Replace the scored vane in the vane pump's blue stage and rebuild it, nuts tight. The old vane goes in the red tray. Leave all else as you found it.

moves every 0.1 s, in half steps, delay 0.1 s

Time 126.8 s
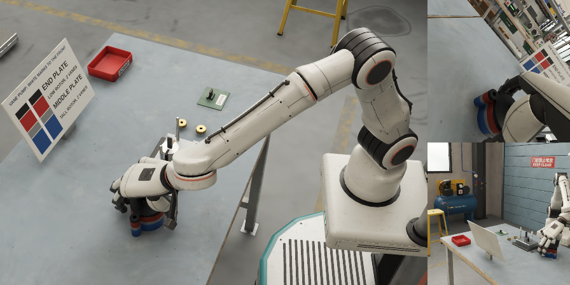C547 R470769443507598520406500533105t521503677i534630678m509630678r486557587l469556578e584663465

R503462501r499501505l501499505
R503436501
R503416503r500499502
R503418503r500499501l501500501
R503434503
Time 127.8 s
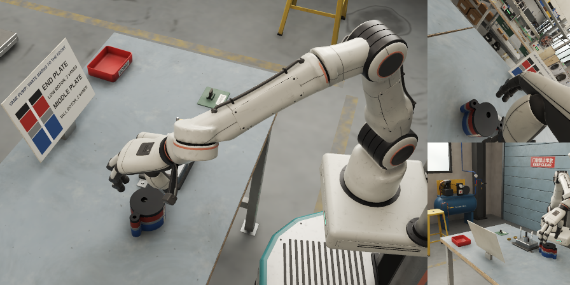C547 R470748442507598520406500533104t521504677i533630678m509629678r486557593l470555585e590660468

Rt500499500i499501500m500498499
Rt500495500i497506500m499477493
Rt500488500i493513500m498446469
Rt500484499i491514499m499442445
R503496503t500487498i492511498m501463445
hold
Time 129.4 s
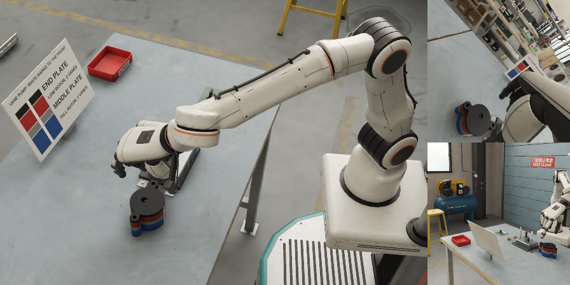C547 R471738444507598519406500533070t521505677i521631678m509562605r486557593l470555585e592659469

R514474544478504509500t500512500i500489500
R520484561471504513500t500510500i500488500
R522490573467504514500t500509500i500488500
R524496581464504513500t500509500i500488500
R524498581465504515500t500509500i500488500
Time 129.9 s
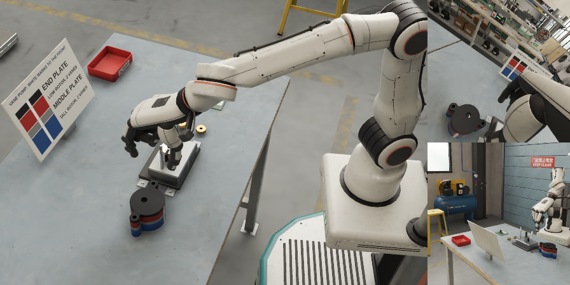C547 R474734458497600495407499536046t521521677i521615678m509562605r486557593l470555585e606654479

R523498579467504514500t500509500i500488500
R523498575469504513500t500509500i500488500
R522500567471504513500t500510500i500488500
R519500559474504511500t500510500i500487500
R517500556476504510500t500511500i500487500
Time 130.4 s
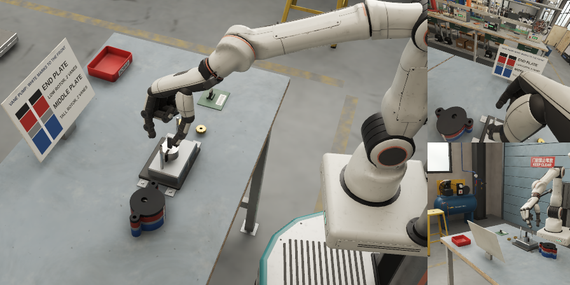C547 R479733476484593466408499539022t521536677i522596678m509562605r486557593l470555585e622652484

R516500558476504510500t500511500i501487500
R518500558476504510500t500511500i501493500
R518502558474504511500t500502499i501496499
R518504564471504513500t501513496i502485495m500500497r500500498l500501498
R515506561472504512500t500503500i500499500m500499500r500500501l500501500
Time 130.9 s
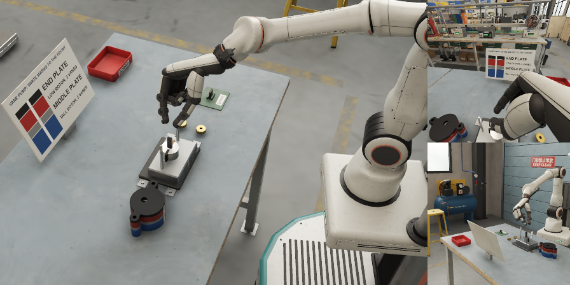C547 R483733490474580446410499543001t521549676i523581678m509562605r486557593l470555585e625652483

R511510545480502509500t501511497i502491497m500500499r500500499l500500499
R508520525487502505500t502522491i504480491m500500496r500500496l501501497
R504530509t500497502i499505502m500500501r500500501l500500501
R501534502500500500500t499494502
R500534500t499494502i498507502r500500503l500500502
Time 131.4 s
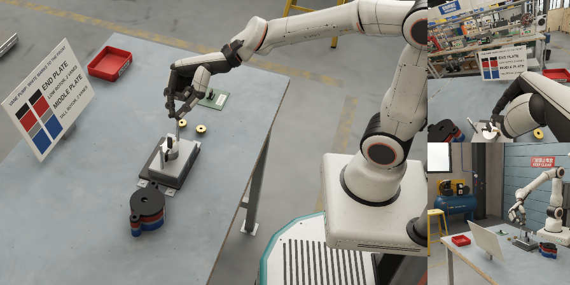C547 R485738499468570437411500545000t522556675i524576677m509561604r486557592l470556583e620652485

R503536501l501500500
R503534501
R500534500
R500534500
R502534499
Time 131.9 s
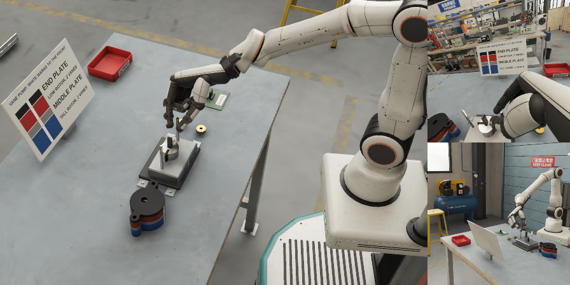C547 R485748499469571437410500544000t521552677i523581678m509562605r486557594l470556584e616652487

R503534501
R500526500
R500512500
hold
hold
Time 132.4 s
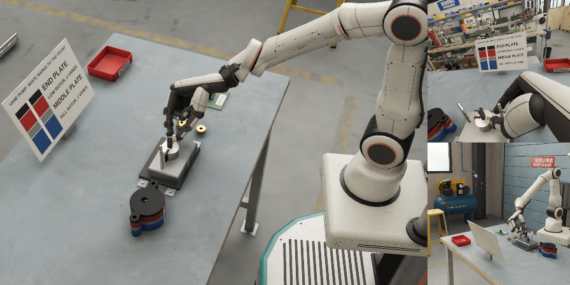C547 R485755499469571437410500544000t521552677i523581678m509562605r486557594l470556584e612653490

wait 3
R502500499
hold
hold
R502508499
R503516501
R503518501
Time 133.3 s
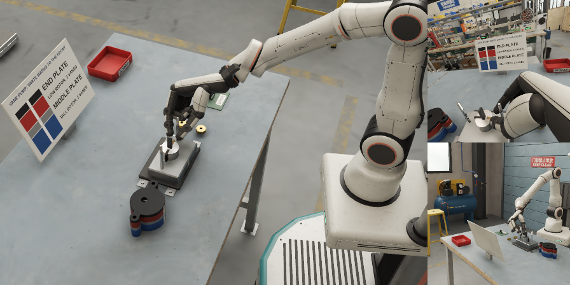C547 R485755498469571437410500545000t521552677i523581678m509562605r486557594l470556584e611653490

R503516501
R502518499
R500514496
R499506492
R498500490
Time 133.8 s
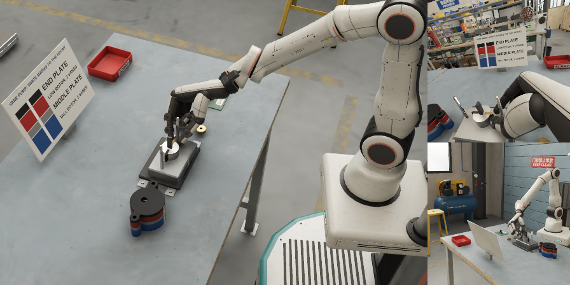C547 R485760498469571437410500544000t521552677i523581678m509562605r486557594l470556584e609653491

R498500490
R498498490
hold
Rt501500500i499500500
Rt502500500
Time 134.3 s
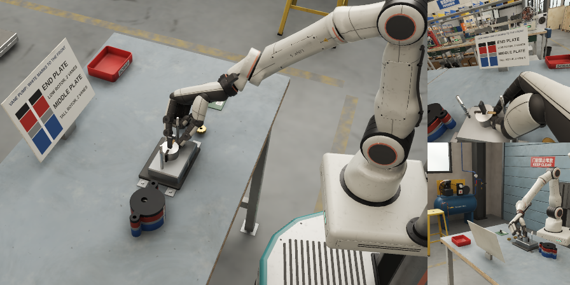C547 R485761496469571437410500545000t520552676i522582678m509562605r486557594l470556584e609653491

Rt502505500i501495500
hold
Ri501494500
Rt502506500i501493499
Rt502504499i501494498
R499500494t502509498i501490497m500500498r500500498l500500499
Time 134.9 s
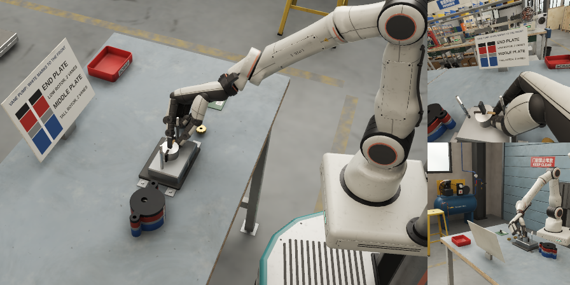C547 R485760497469571437411500545000t520554678i523579680m509562605r486557594l470556584e609653491

Rt503512496i502486496m500499495r500500496l500500496
Rt503513496i502485495r500500496l501500496
Rm500500495r500500496l501501496
Rm500500495r500500496l501501496
Ri502486496r500501496
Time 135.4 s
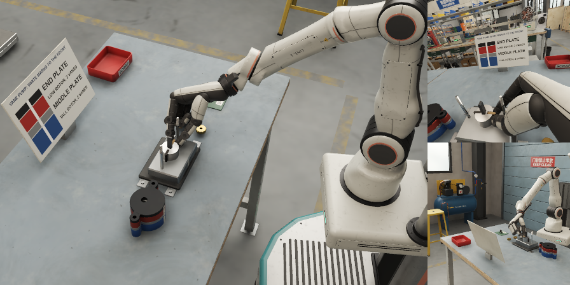C547 R485761497469571437411500545000t519556677i523578679m509561599r486557589l470556579e609653491

Rm500500496r500501496l500501497
Rm500500496r500501496l500501497
R500500496m500500496r500501496l500501497
R501500497m500501496r500501497l500501497
R503500501r499501497
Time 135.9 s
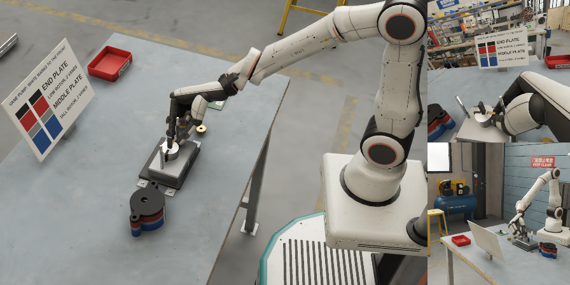C547 R485760497469571437411500545000t519556677i523577679m509561592r486558582l469558574e609653491

R503500503
R504500505m500502498r499502499l500501499
R506500508t502509498i502490497r500502499
R504500509t502506499i501493498m500501501r500502500l501500501
R504500509t502507498m500499503r500500502l501499502
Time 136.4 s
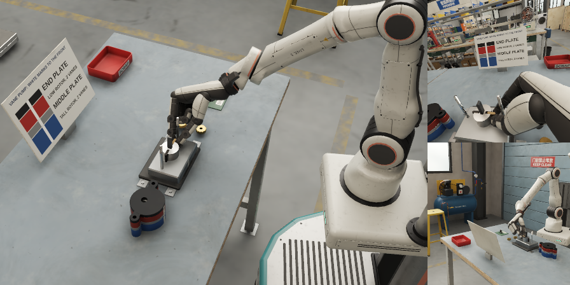C547 R485761498469571437410500544000t520555677i523577679m509564589r486560580l469560572e609653491

R503500507t500504499i500496499m500500501r500500501l500499501
Rt499500500i500499500m500500498r500500499l500501499
Rt500499500i500501500
Rt500499500i500501500m500500499
R502498499t500498499i500502500
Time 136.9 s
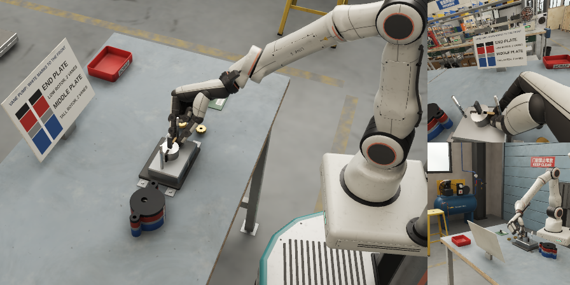C547 R486761499469571437410500544000t520553678i523578680m509563589r486560580l469560572e608654491

Ri500504500
Rt500493499i499511498m500499506r500499502l500499502
Rt501495500i499512498m500498510r500497509l501497507
Rt501499500i499507497m500499510r500498508l502495506
Ri499500500m500500504r500499504l501498506
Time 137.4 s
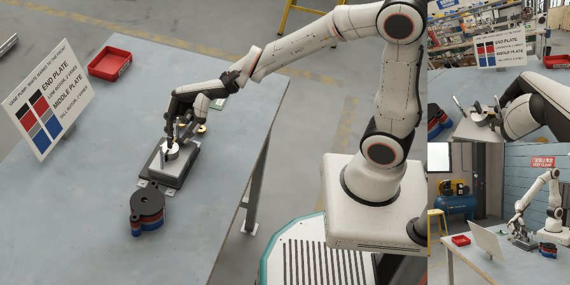C547 R486761499469571437410500544005t521547677i523586678m509562597r486558586l469557577e608654491

Ri500497501m500500503r500500503l500501504
Rm500500503r500499504l500501504
Ri500498500r500500503
Rm500500503r500500503
Rm500500503l501499501
R501498497r500500502
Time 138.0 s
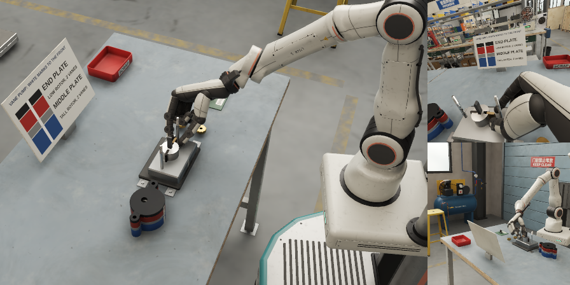C547 R486761499469571437410500544002t521549677i522584678m509562604r486557592l469556583e608653491

R500498496
R499500492
R499500492
R499498494
hold
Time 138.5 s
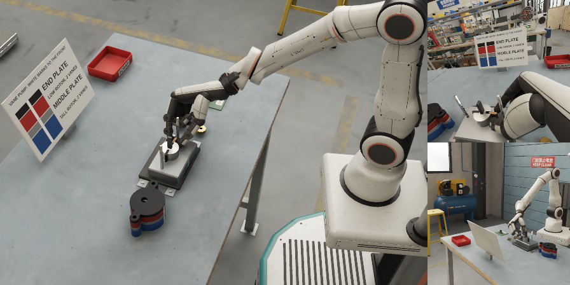C547 R485761498469571437410500544002t521549677i522584678m509562605r486557594l470556584e608653491

hold
R500500500
Rt500506500i501495500
hold
Rt500506500i501494500
Rt500505500i500495500
